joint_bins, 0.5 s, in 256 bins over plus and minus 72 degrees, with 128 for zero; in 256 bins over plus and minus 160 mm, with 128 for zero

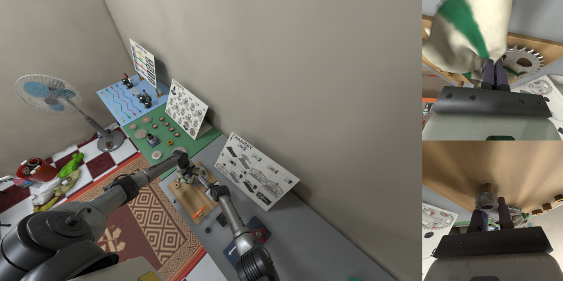R joints 27 -11 -69 43 39 -40 -30, 400 178 40, 10 46 -88, -98 21 -1, 22. L joints 10 31 -24 65 58 -70 -105, 402 340 37, -7 -36 -93, 98 -20 1, 2. Torso joints 633. Base. Head 35 57. Camera 217 41 949, 44 31 -84, 58 -81 0

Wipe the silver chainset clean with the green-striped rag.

128 128 128 128 128 128 128 0 121 123 123 145 118 129 146 3 128 128 128 128 128 128
